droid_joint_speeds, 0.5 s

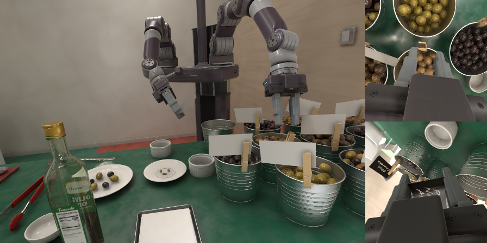R joints -33 56 20 62 83 30 14, 517 247 204, 17 71 -69, -73 -38 -57, 55. L joints 47 42 34 57 18 25 -30, 478 591 202, 36 19 -92, 52 -85 3, 30. Torso joints 772. Camera 1052 690 376, -75 -60 -29, -61 79 -7

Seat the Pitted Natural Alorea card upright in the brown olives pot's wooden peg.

[0.00, 0.00, 0.00, 0.00, 0.00, 0.00, 0.00, 0.43, 0.00, 0.00, 0.00, 0.00, -0.01, 0.01, 0.01, 0.71, 0.000]
